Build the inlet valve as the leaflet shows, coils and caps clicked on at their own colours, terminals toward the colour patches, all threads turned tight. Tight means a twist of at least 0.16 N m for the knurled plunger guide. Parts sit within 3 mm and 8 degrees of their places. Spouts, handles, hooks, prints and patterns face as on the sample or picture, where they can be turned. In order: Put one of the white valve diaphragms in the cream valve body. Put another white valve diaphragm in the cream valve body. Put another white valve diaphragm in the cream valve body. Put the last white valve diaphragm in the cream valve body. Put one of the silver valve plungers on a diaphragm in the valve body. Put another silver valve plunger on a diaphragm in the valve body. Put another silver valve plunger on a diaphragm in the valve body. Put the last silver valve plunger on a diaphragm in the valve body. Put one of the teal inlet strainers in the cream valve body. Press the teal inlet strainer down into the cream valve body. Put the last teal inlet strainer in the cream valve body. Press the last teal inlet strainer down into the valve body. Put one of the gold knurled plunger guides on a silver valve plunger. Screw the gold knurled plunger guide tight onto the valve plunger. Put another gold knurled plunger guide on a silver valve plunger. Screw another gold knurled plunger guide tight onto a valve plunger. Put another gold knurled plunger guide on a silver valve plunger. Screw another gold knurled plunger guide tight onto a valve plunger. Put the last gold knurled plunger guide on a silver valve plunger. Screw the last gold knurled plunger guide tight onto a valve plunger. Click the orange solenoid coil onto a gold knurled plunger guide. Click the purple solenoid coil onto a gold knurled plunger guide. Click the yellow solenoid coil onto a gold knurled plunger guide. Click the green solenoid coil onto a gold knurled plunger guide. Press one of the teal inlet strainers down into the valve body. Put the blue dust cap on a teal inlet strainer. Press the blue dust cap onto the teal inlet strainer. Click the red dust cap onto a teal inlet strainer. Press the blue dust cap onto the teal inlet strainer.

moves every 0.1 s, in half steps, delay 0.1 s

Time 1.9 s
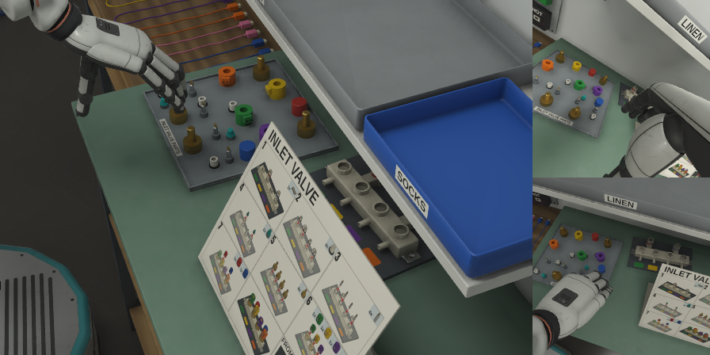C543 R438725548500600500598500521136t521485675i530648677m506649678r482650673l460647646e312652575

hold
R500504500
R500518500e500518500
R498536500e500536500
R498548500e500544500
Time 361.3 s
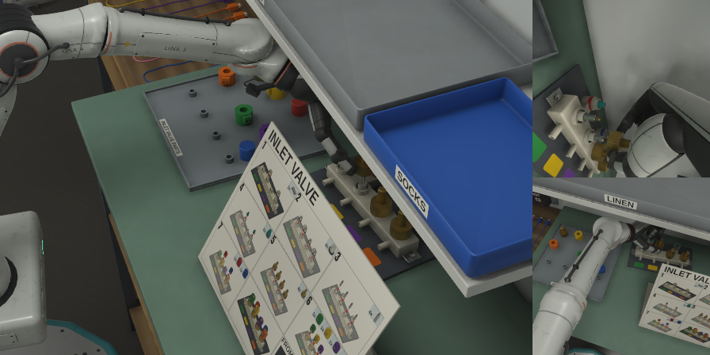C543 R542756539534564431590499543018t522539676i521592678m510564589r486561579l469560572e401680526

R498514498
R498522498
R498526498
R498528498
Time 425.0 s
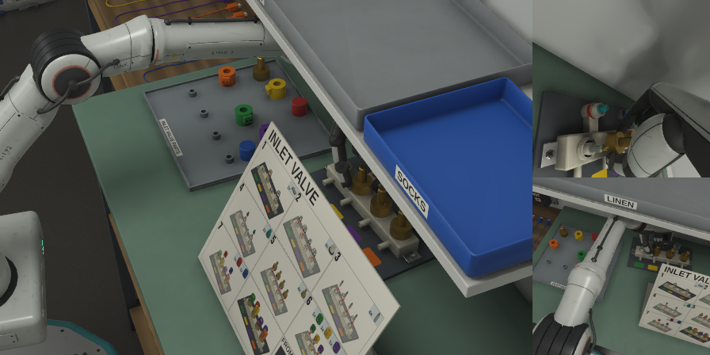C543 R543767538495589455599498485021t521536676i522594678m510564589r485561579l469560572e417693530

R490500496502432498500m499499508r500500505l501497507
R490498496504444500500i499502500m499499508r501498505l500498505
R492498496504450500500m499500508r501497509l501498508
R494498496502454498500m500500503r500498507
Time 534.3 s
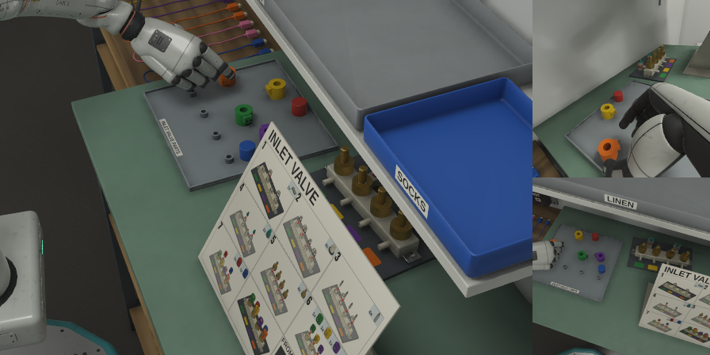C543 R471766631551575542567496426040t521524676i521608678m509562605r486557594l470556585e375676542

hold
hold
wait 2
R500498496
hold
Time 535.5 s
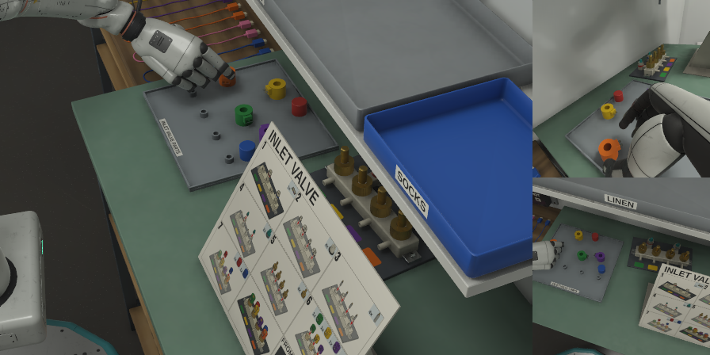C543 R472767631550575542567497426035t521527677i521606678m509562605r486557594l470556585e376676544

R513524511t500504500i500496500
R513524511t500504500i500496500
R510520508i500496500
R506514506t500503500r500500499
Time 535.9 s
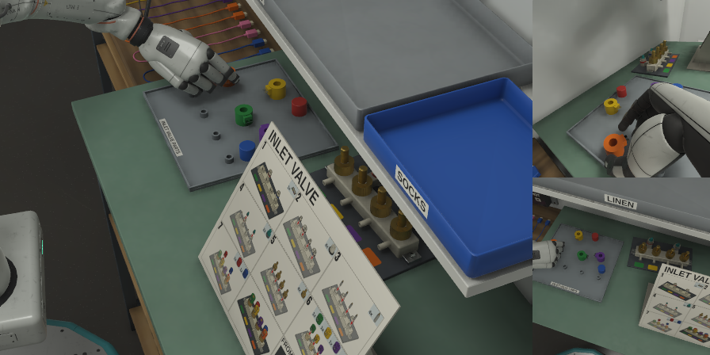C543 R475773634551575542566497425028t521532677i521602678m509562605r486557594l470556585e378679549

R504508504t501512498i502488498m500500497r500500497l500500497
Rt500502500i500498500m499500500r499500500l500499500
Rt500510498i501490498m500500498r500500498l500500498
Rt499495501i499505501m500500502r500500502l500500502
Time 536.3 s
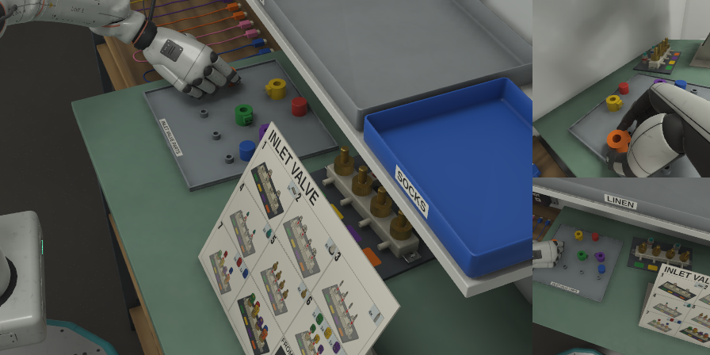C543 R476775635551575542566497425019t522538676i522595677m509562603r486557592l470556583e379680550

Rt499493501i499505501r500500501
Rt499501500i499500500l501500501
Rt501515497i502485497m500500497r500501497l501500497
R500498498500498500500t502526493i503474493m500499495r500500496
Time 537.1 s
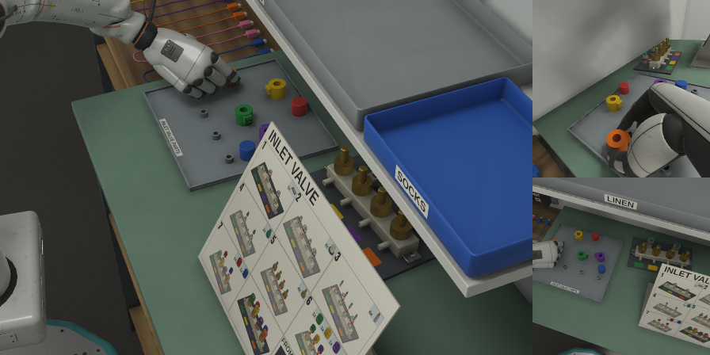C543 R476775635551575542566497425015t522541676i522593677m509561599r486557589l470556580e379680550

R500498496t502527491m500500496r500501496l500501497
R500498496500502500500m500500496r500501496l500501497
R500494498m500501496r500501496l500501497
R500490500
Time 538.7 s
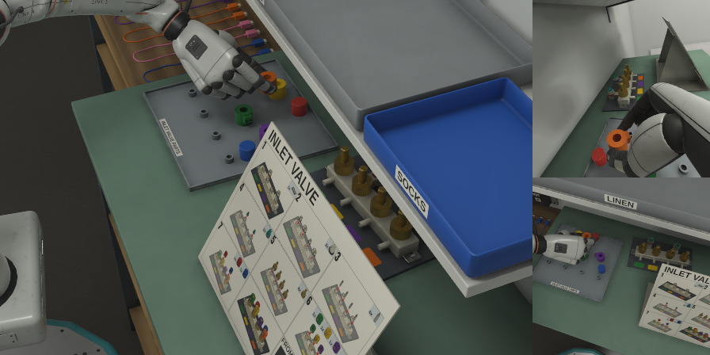C543 R499754599570569520531497405016t522542676i521593677m509564589r486561580l469559572e383677540

R547484394502518492500
R549486392500516492500
R549486390500516494500
R549488392500516494500t501527491
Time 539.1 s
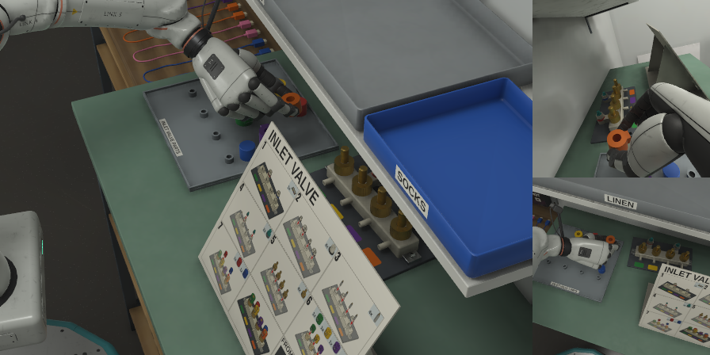C543 R510751575575565512518497402016t522542676i521593677m509564589r486561580l469559572e384675533

R551490391500516496500
R553492393500516496500
R555494395500516498500
R559496397498516500500
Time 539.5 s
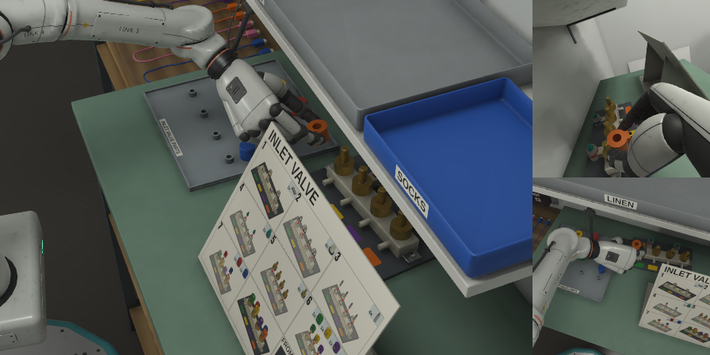C543 R522749551578563504507497400016t522542676i521593677m509564589r486561580l469559572e388674528

R563496399498518504500
R569498403500522506500
R574500410500522510500
R578502414501522512500
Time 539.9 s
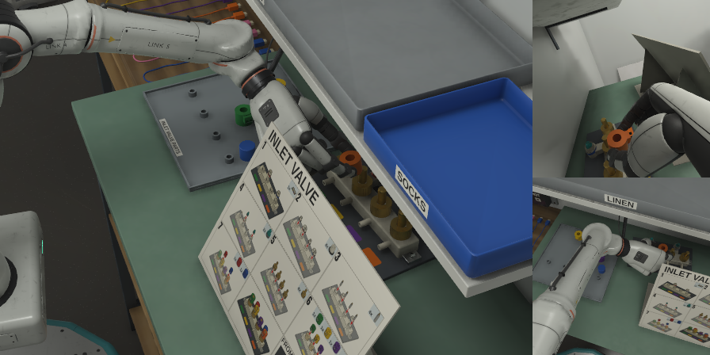C543 R536748529576565494494497400016t522542676i521593677m509564589r486561580l469559572e398678526

R573504428501522514500
R565506441501520514500
R546506462500514508500t500526491
R529506477500508504500
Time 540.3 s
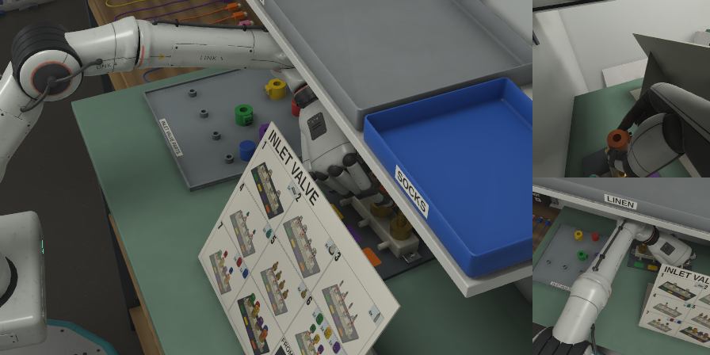C543 R552750512566574483478497402016t522542676i521593677m509564589r486561580l469559572e416690526

R514502489500504502500
hold
hold
hold
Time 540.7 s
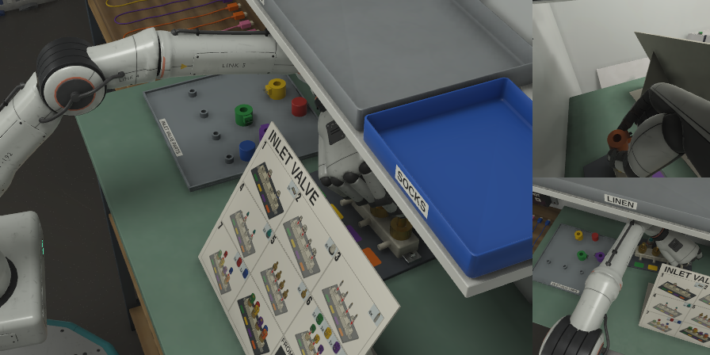C543 R556751509562576481474497404016t521542676i521593677m509564589r486561580l469559572e422696526

hold
R498498500
hold
R498496502
hold
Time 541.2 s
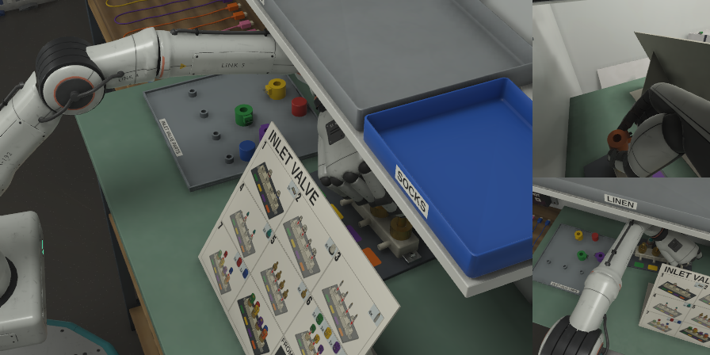C543 R556751509563575481474497403016t521542676i521593677m509564589r486561580l469559572e421696526

R498498500
hold
hold
R498502500498498498500
R498506500
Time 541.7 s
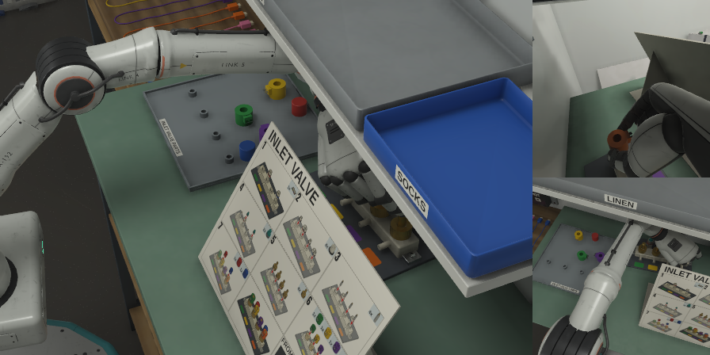C543 R556751509563575481474497403016t521542676i521593677m509564589r486561580l469559572e421696526

R498508500500498498500
R500506500500500498500
R498512498
R498520498
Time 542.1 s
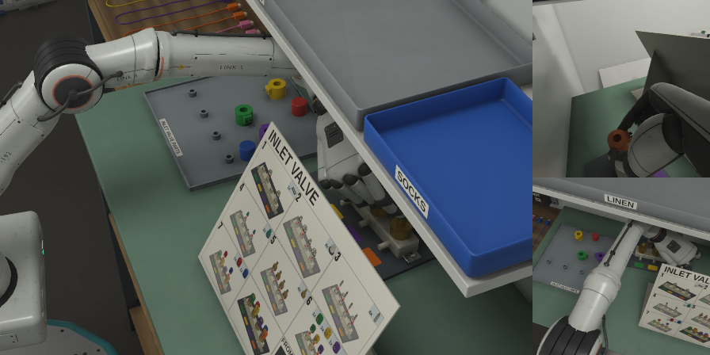C543 R556753510564574480475496403016t521542676i521593677m509564589r486561580l469559572e421695526

R498524498
R498526498
R498522500
R498518500
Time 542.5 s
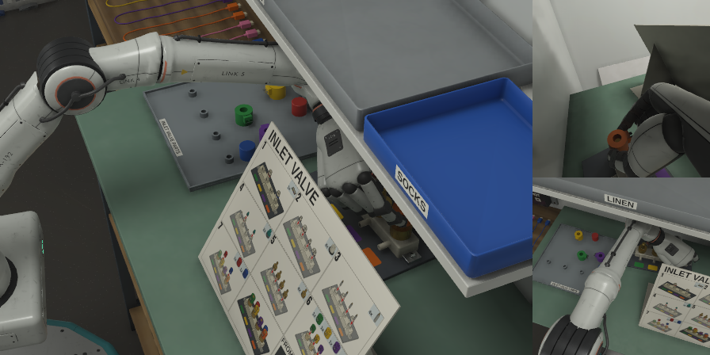C543 R556758510564574480475496403016t521542676i521593677m509564589r486561580l469559572e422696527

R498516498
R498516498
R498522498
R500528498
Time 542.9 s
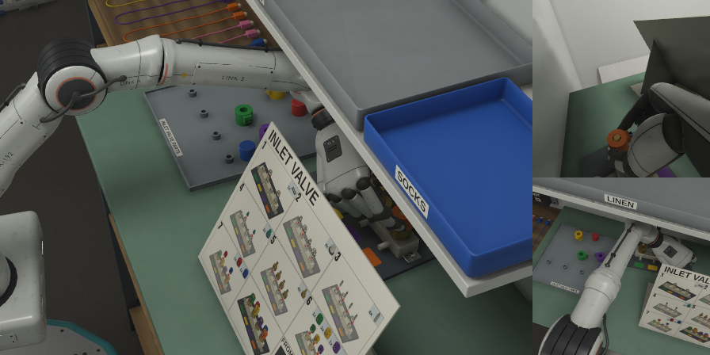C543 R556761510565573480475496403016t522542676i521593677m509564589r486561580l469559572e422696527

R500532498
R500536498t501526492
R500538498
R500538498
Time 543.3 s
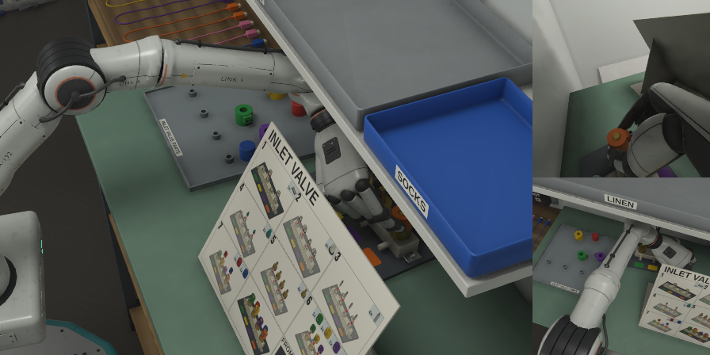C543 R556762510566573480475496403015t523542675i522593677m509564589r486561580l469559572e422696527

hold
hold
R502524496
R502514496
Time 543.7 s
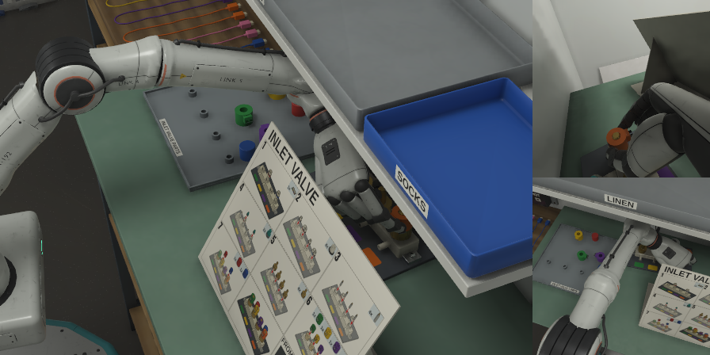C543 R556762510566573480476496403015t525542675i522594677m509564589r486561580l469559572e422696527

R502504496
R502498498
R500496498
R500494498
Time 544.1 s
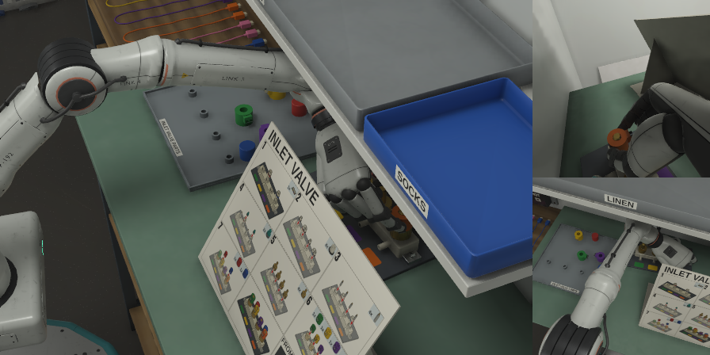C543 R556761510564574481475496403015t523542675i521594677m509564589r486561580l469559572e422697527

R500494498500500500500
hold
hold
R498498498t501513497i502486497
R498500496500498500500t500501500i500500501
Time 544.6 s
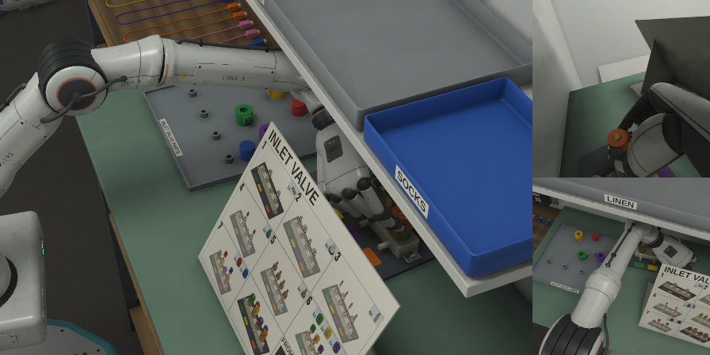C543 R556761510564574481476496403015t522542675i521594677m509564589r486561580l469559572e422696527

Rt500499500i500501500
R500502498500498500500t500499500i500501500
R500502498500498500500t500499499i500502499
R498498498500496500500t500498500i500503500
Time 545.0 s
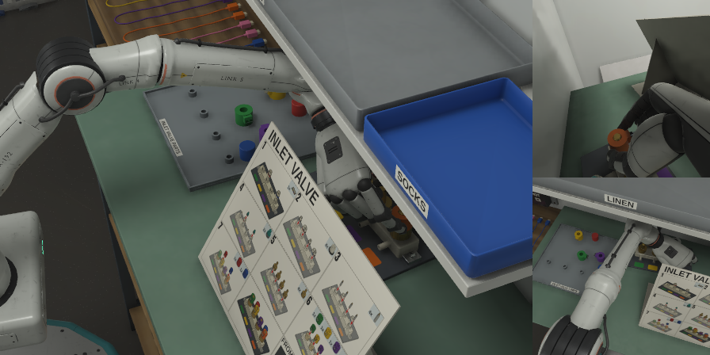C543 R556761510565574482477496403019t522540676i521596678m509564589r486561580l469559572e422696526

R494482502500496498500t500490500i500509500m500498506r500497504l501498503
R490466510500494498500t499485501i500511500m500497510r500498504l501496505
R481460525500486498500t499488501m500497511r500497509l500499506
R472462539500476496500m499500509l500499504
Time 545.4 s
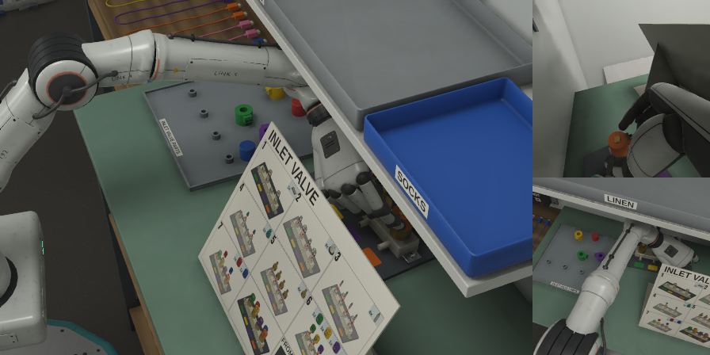C543 R554756513567573486484496401037t521526676i521607678m509561599r486558585l469556577e417691526

R459468558500466496500m499501506r500500505
R447476573500458498500r500500503l501500502
R440484579500454502500r500500503l501500502
R438492579500454508500m500500501r500500503l501500502
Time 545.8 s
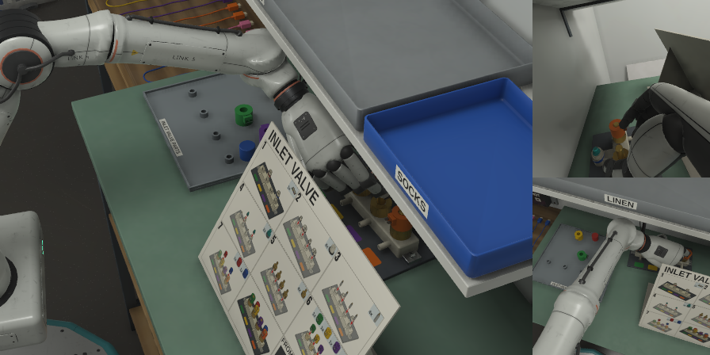C543 R544751529569572506513495401040t521524677i521608678m509562604r486558592l470556581e399678523

R436496577499454514500r500500502l500500503
R433498575495454520500
R433498571491454524500l500500502
R435502571487454525500
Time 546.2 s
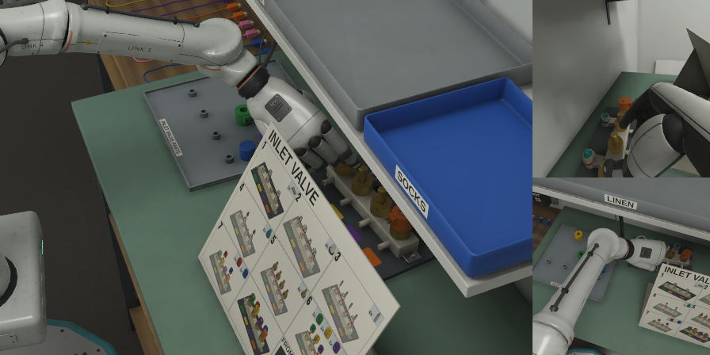C543 R531751544556580522542495410040t521524677i521608678m509562605r486558594l469556584e388673520

R437504567485456525500
R437508567483454525500
R439510565481454523500
R443516563481452521500
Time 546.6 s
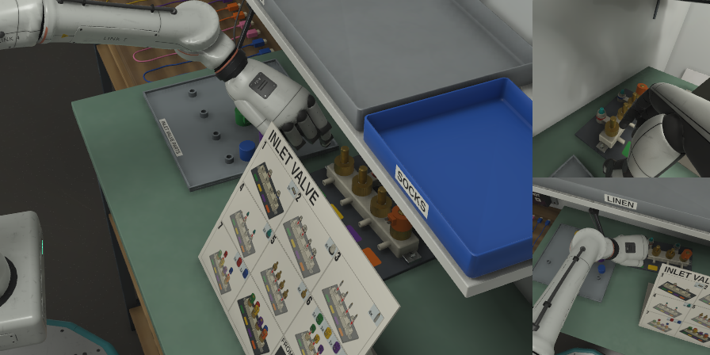C543 R516753560533591526570495429040t521524677i521608678m509562605r486558594l469556584e380670518

R447518563481450517500
R449522562481450515500
R455526556482454511500
R462530550486458509500
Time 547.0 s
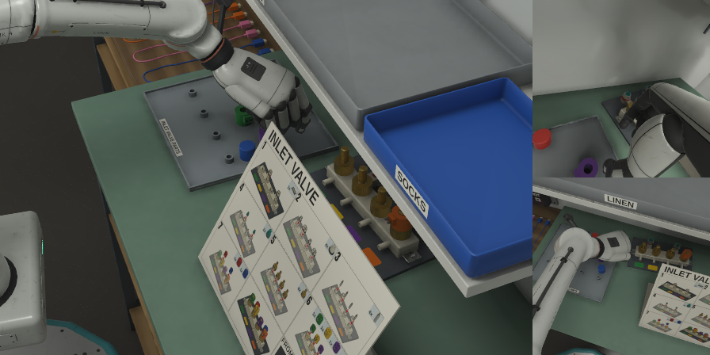C543 R503758573513597519592496460040t521524677i521608678m509562605r486558594l469556584e377670519

R476532535492470504500
R485530525496482502500
R494518510500492502500
R498504502
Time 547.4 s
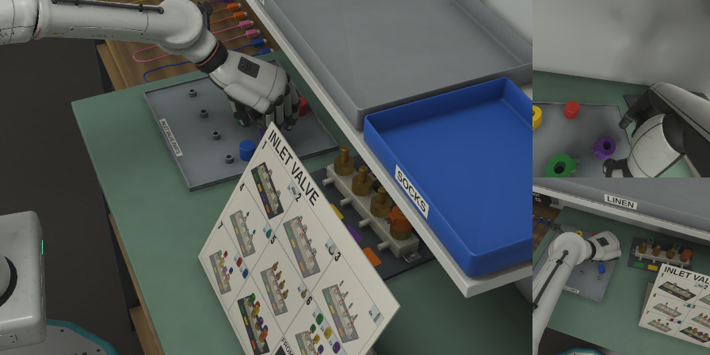C543 R498765581507599515598496479040t521524677i521608678m509562605r486558594l469556584e378670520

hold
R500498498500500500500
R500498498
R500500498t500504500i500498500
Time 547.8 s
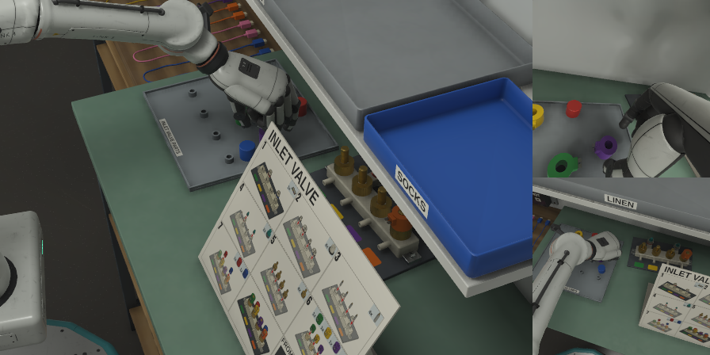C543 R498766581507599515598497479040t521524677i521608678m509562605r486558594l469556584e378670520

R498510502500502500500t500506500i500496500
R500522504500504500500t500506500
R500530506t500505500i500496500
R500532508t500504500i500496500
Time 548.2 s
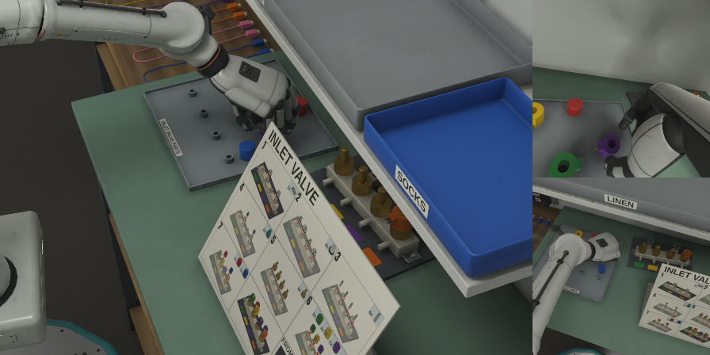C543 R499769582507599515597497477032t521530677i521605678m509562605r486558594l469556584e380671521

R500526506t500503500i500496500
R500516504i500496500
R498508500t500502499i500499500
Rt501512497i501490498m500500498r500500498l501500498
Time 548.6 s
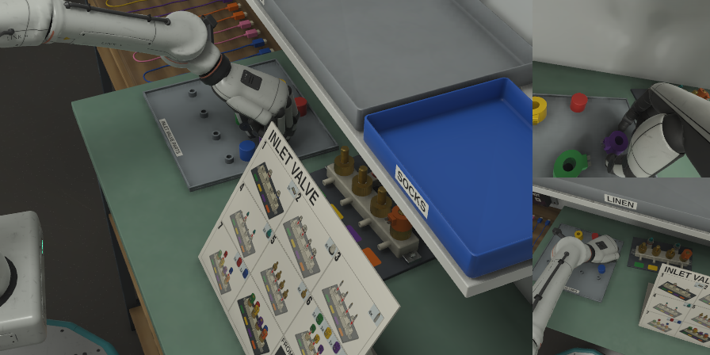C543 R499774583507599515597497477026t521534677i522601678m509562605r486558594l469556584e382672523

Rt501501500i500499500m500500501r500499500l501500500
Rt501509498i501490498m500500498r500500498l500500499
Rt500494501i499502501m500500501r500500501l500500501
hold
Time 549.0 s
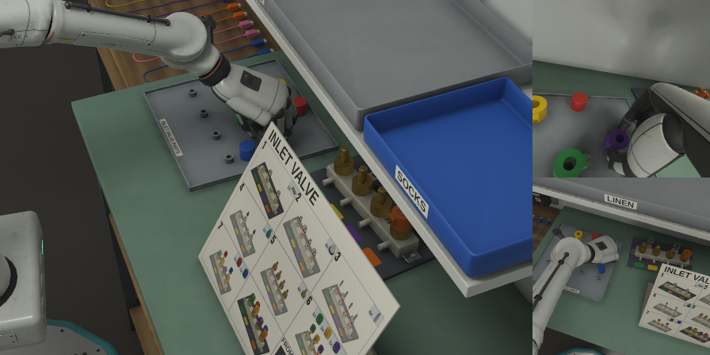C543 R499774583507599515597497477017t522540675i522596677m509561604r486557592l470556583e382672523

Rt499493501i499504501
hold
R500498496t500499500
hold
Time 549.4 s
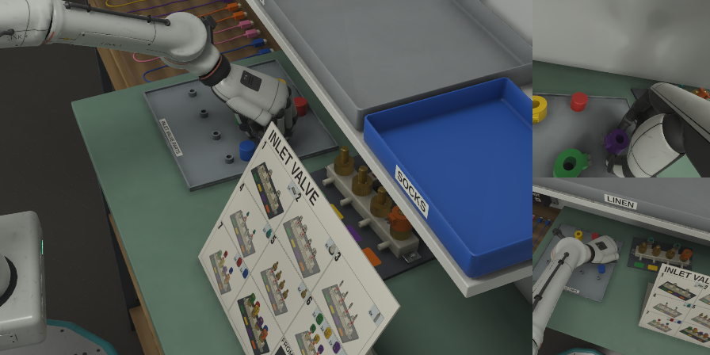C543 R499774583507599515597497477026t521533676i522599678m509561605r486557594l470556584e382672523

R498498498
hold
Rt500504500i500495500
hold
Ri500495500
Rt500503501i500495500
